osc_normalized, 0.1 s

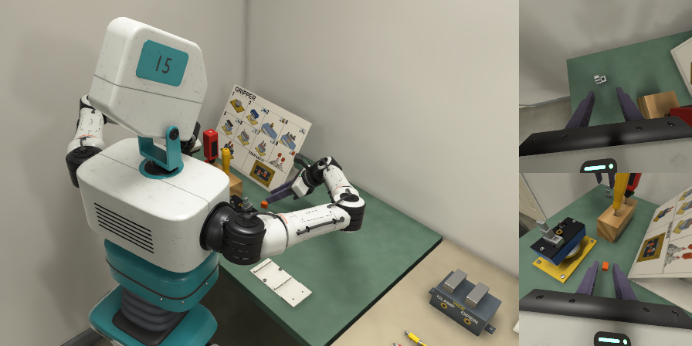R 553 -48 62, -8 71 -69, 99 11 0, 34. L 469 326 86, 18 48 -86, 94 -35 0, 53. Base. Camera -569 -616 1068, 71 39 -59, 51 -86 4

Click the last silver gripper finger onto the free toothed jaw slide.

[0.000, 0.000, 0.000, 0.000, 0.000, 0.000, 0.47, 0.011, 0.069, -0.038, -0.004, 0.008, 0.081, 0.17, 0.000, 0.000, 0.000]
